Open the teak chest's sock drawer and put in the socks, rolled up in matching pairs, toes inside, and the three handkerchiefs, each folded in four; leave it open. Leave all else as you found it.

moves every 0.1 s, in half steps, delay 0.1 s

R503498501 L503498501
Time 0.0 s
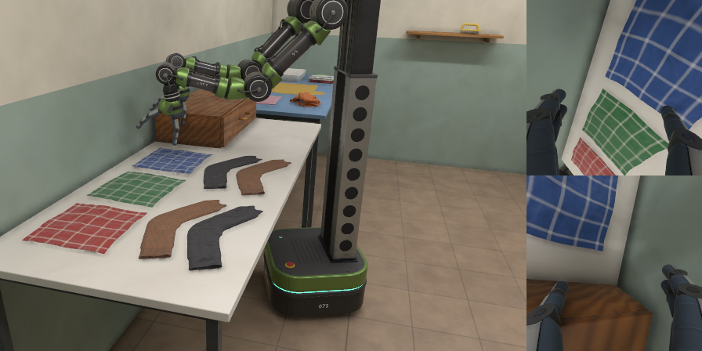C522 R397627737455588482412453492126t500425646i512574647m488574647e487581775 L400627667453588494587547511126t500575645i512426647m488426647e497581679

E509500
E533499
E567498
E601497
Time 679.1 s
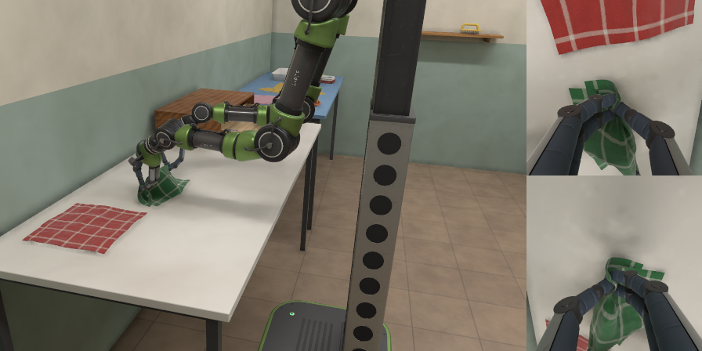C522 R416648636475597497596525510000t500491645i512504646m488504647e535590635 L404648588479597514419474552000t500508645i512494646m488496646e511590536

R469514508502500483500 L469516508490500486500
R471514507502500483500 L469514510490500486500
R471514507502500481500 L469514510490500484500
R468514506502500481500 L469514510490500484500
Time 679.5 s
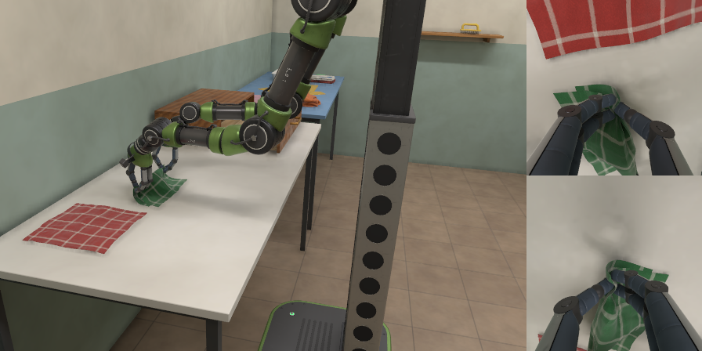C522 R411651637485599498598515510000t500491645i512504646m488504647e524586636 L399651590487599509417485553000t500508645i512494646m488496646e501587541

R467512508502500483500 L467514508490500486500
R465514509502500483500 L465514509490500486500
R465514509503500487500 L465514509493500489500
R468514506502500489500 L469512508494500491500
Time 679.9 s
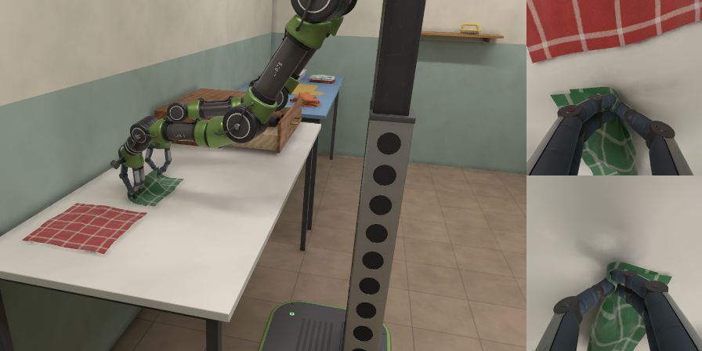C522 R405654638496600499599504510000t500491645i512504646m488504647e511580636 L393654591496600503416495554000t500508645i512494646m488496646e490581545

R474510504501500494500 L475512506
R483506504501500496500 L481506505497500497500
R490502502
L498500500500500498500
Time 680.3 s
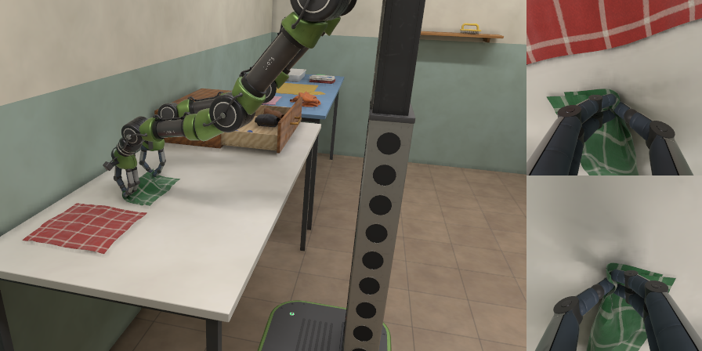C522 R401656639500600500600500510000t500491645i512504646m488504647e501573637 L389656592500600501416499554000t500508645i512494646m488496646e481574549

R502498500500500500500
hold
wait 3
R502498500
L502496500
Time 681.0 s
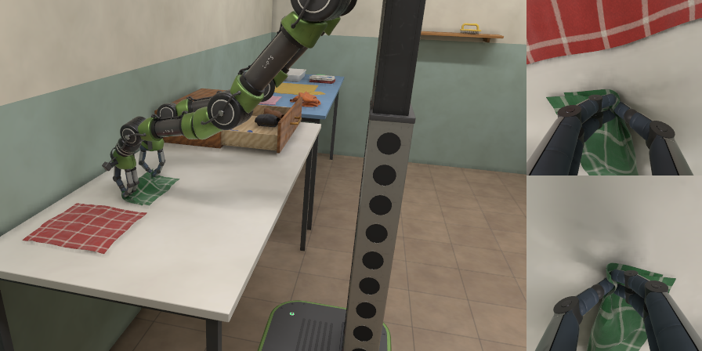C522 R400657639500600500600500510000t500491645i512504646m488504647e500572637 L389656592500600501416500554000t500508645i512494646m488496646e480573550

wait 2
R500498500t500508496i500494497m500492496 L500496500t500491496i500506498m500507498
R498498500t500504498i500499499m500498498 L498496500t500497498i500501499m500501499
R496498501t500496500i500507500m500506499 L496496501t500504500i500495500m500493500
R494498501t500497501i500506501 L496498501i500495500m500493500
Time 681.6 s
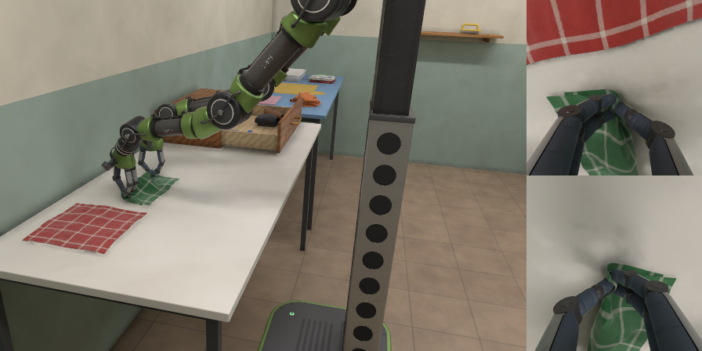C522 R400657639500600500600500510000t500491645i512505646m488505647e499572637 L388656592500600500416500554000t500509645i512494646m488495646e479573550

R496498501t500490501i500513501m500512500 L494498501t500510501i500489501m500487501
R494496501t500495501i500506501m500506501 L494498501t500506501i500494501m500493501
R496496501t500492500i500509500m500509501 L494496501t500508500i500492500m500492500
R497496503t500497500i500503500m500503500 L496498499t500503500i500496500m500496500
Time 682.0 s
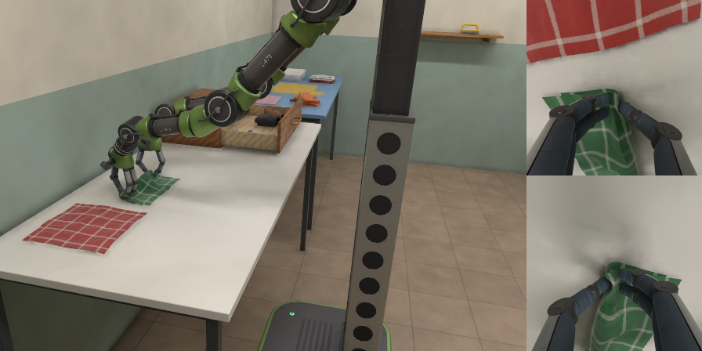C522 R399657640500600500600500510013t500484646i512515647m488514647e497570637 L387656593500600501416500554015t500516646i512485646m488485647e477571551

R497498503t500494500i500507500m500507500 L496498499t500506500i500494500m500494500
R496498501 L496496501t500504500
R498498500i500504500
hold
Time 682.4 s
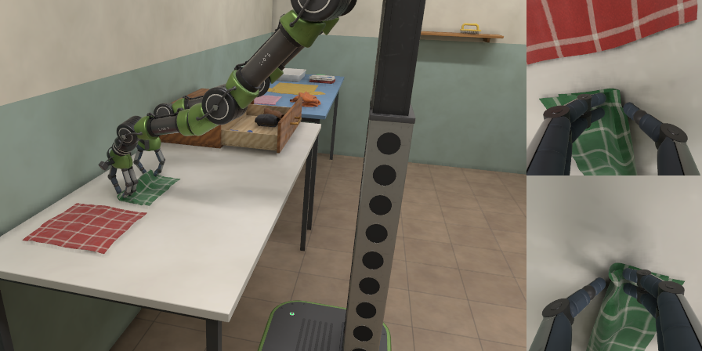C522 R397657640500600500600500510025t500479646i512521647m488520647e496568637 L386656593500600500416500554026t500522646i512479646m488479647e476570551

L502498500
hold
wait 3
R502486500t500499500i500501500m500501500 L504490499
R502474501500498500500t500497500i500503500m500503500 L504482499500502500500t500501500i500499500m500499500
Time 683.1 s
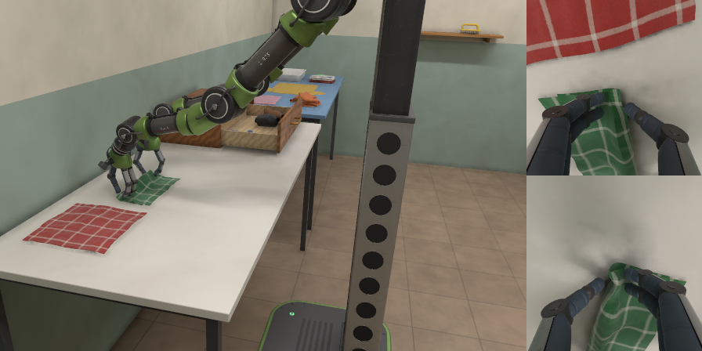C522 R397657640500600500600500510027t500478646i512522647m488521647e495568638 L385656593500600500416500554027t500523645i512479647m488478647e475569551

R505456503500494500500 L505472497
R507442502500490500500t500497500m500503500 L505464497500504500500t500502500i500497500m500497500
R508440500500484500500t500497500i500503500m500503500 L505456495500506500500t500502500m500498500
R510446498500478500500t500497500i500503500m500503500 L506452492500508500500t500503500i500497500m500497500
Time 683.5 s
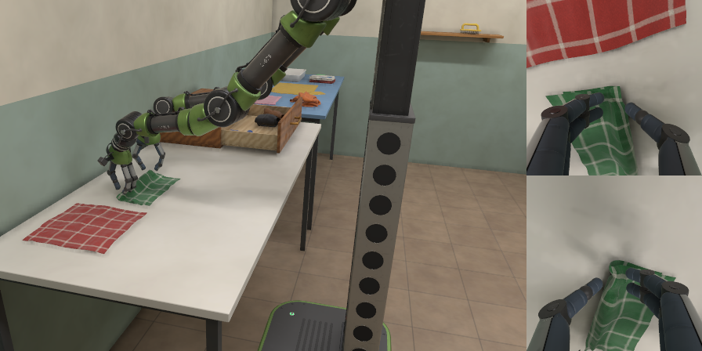C522 R398650641500600500599500514033t500475646i512524647m488524647e498571638 L386652593500600501417500555030t500524646i512477647m488477647e477571550

R511460493500472500500 L507450488t500502500
R512468491500468500500t500497500i500503500m500503500 L508452482500504500500t500502500
R511474485500466500500 L510456473i500499500
R512476483500466500500t500497500i500503500m500503500 L508460467t500501500i500499500m500499500
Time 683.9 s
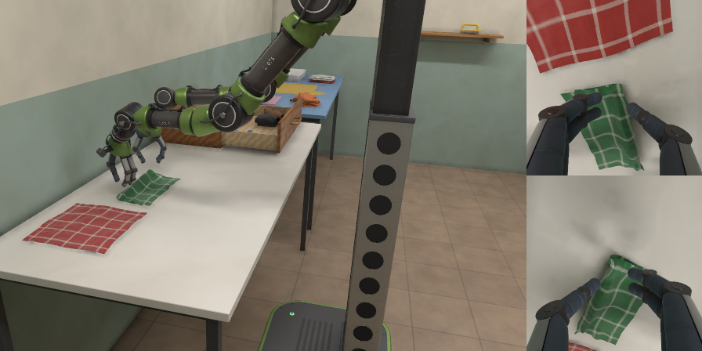C522 R399643640500600500596500529039t500471646i512528647m488527647e501573638 L386644591500600501418500558035t500527646i512475647m488475647e480574548

R513480478498466500500 L509466463t500501500i500499500
R515482476498466500500t500498500i500502500m500502500 L508470459t500501500i500498500m500498500
R514486474498466500500 L508472457i500499500
R512488472500466500500t500498500i500502500m500502500 L510472456t500501500i500498500
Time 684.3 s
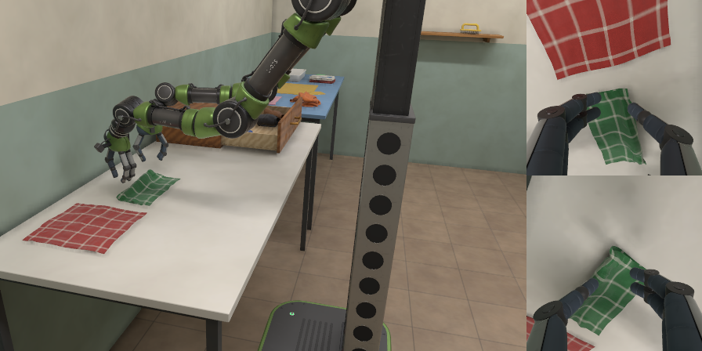C522 R401640636500600500588500547044t500469646i512530647m488530647e502574638 L388638584500600501419500558037t500528646i512473647m488474647e484577545

R512490472500466500500 L510470456t500501500i500499500
R512494472500466500500 L510470458t500501500i500499500m500499500
R510496475500466500500 L511468460t500501500
R510496473500466500500i500501500m500501500 L511466462
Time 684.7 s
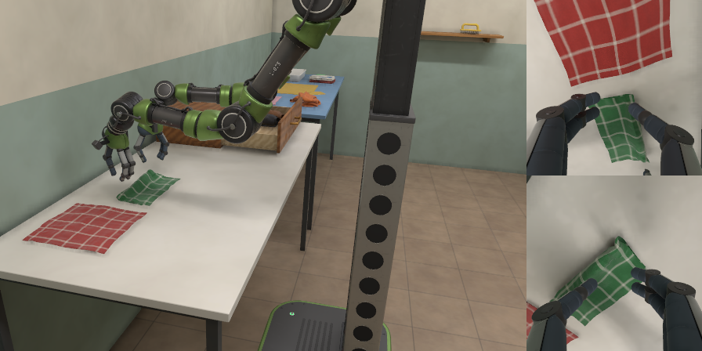C522 R402639632500600500577500564047t500468646i512531647m488531647e502574638 L389634577500600501419500558039t500529646i512472647m488472647e486580541

R508498473500466498500 L514464464
R507498471500466498500 L514462466i500499500
R507500469498466500500 L515460468
R507500469498466500500t500499500 L515460470
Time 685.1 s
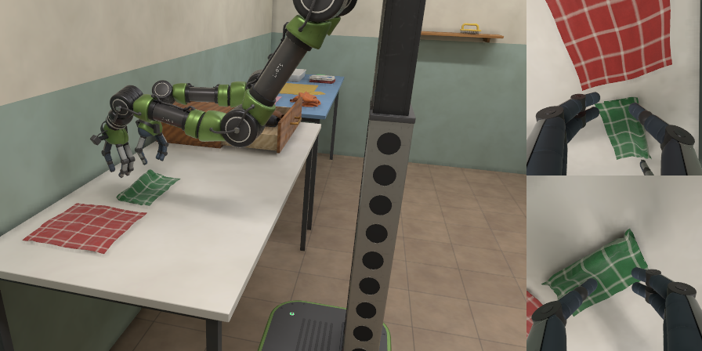C522 R403639627501600500563499578047t500467646i512532647m488532647e501573637 L391628571500600501419500558040t500529646i512472647m488472647e489581539

R506500468498466500500 L515460470
R506500468500466500500 L515460470t500501500m500499500
R506504466500466500500 L515460470
R504504464500466500500i500501500m500501500 L518460471
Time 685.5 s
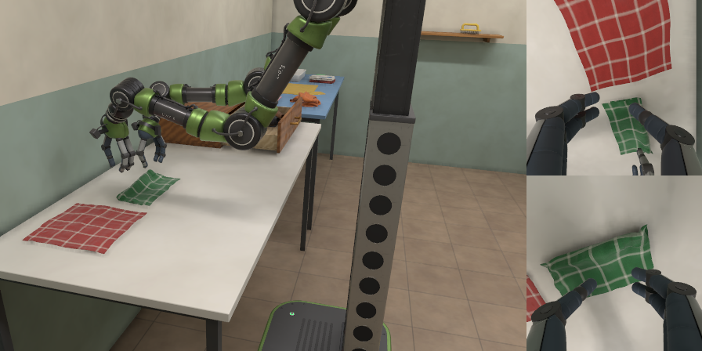C522 R404639622501600500546500589048t500467646i512532647m488532647e498571636 L393621566500600501419500558041t500529646i512472647m488472647e490583537

R504506464500468500500 L516462473
R505506468500470500500 L517464477
R504506474500476500500 L514470482
R504504481498482500500 L511476487
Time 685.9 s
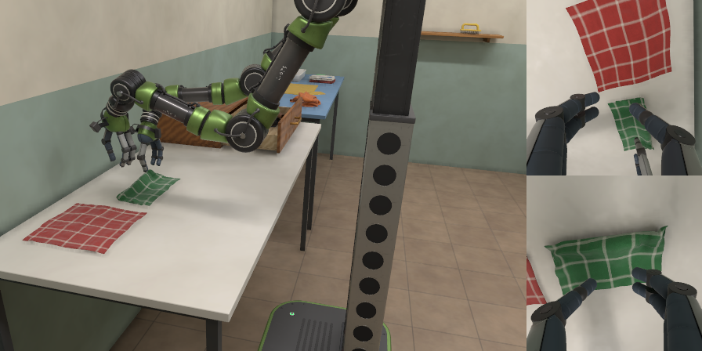C522 R404641616500600500529500596049t500467646i512533647m488533647e495568634 L395615562500600501419500558042t500530646i512471647m488471647e492583535

hold
R503498495
hold
L502496501
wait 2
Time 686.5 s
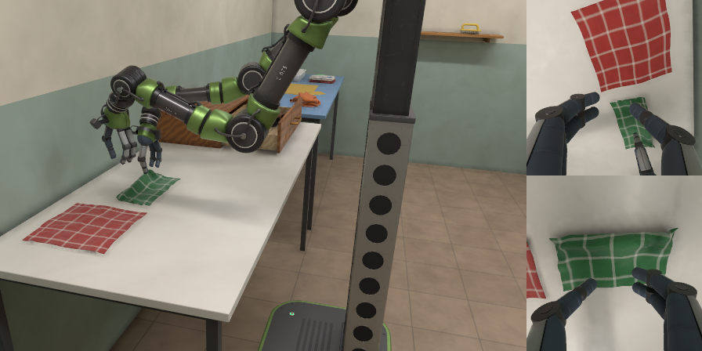C522 R404641614500600499523500597049t500467646i512533647m488533647e493566633 L396613560500600501419500558042t500530646i512471647m488471647e492584534

hold
hold
R502498501
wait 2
L502500500
R502508501e492502500 L502510500e496508501
R502526501e494520499 L502526500e496526501
R504542501e494536499 L504542499e498542500
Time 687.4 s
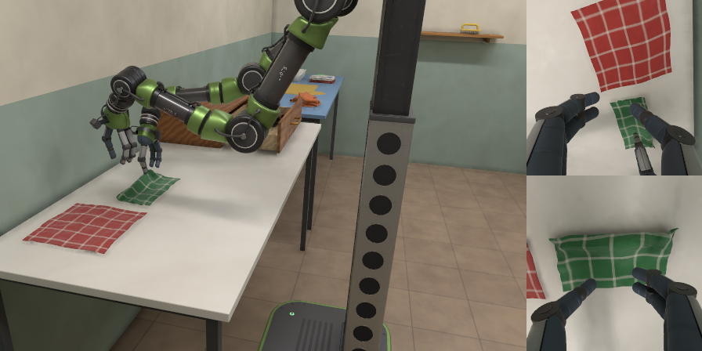C522 R404642614500600500523500597049t500467646i512533647m488533647e493566633 L396614560500600501419500558042t500530646i512471647m488471647e492584534

R504550501e494544499 L502550501e498550500
R502544500e496544499 L502546501e496548501
R502530500e494530499 L502530501e496534501
hold
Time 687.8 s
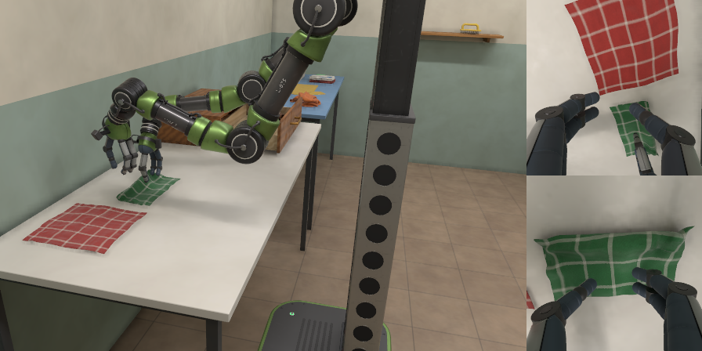C522 R404650614501600499523500597049t500467646i512533647m488533647e493573633 L396622560500600501419500558042t500530646i512471647m488471647e492591534

hold
hold
hold
hold
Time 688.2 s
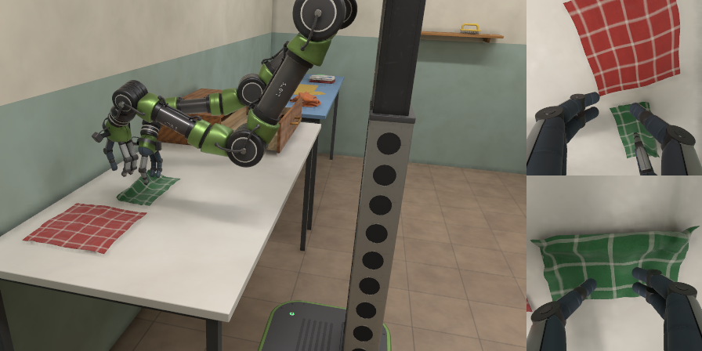C522 R404651614500600500523500597049t500467646i512533647m488533647e493576633 L396623560500600501419500558042t500530646i512471647m488471647e492594534

R500510500
R495524497
R491534496
R491534496502500501500
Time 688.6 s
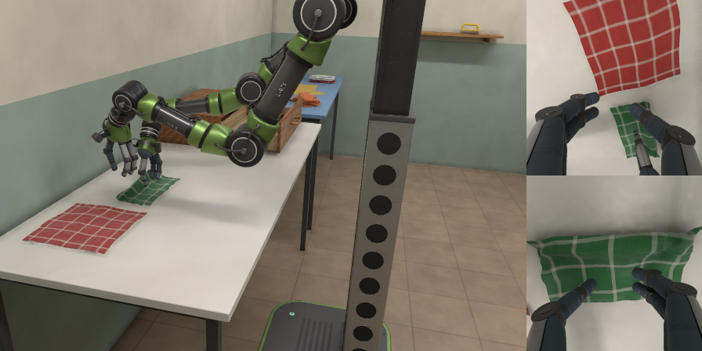C522 R404654614501600499523500597049t500467646i512533647m488533647e492574633 L396623560500600500419500558042t500530646i512471647m488471647e492593534

R495524497
hold
hold
hold
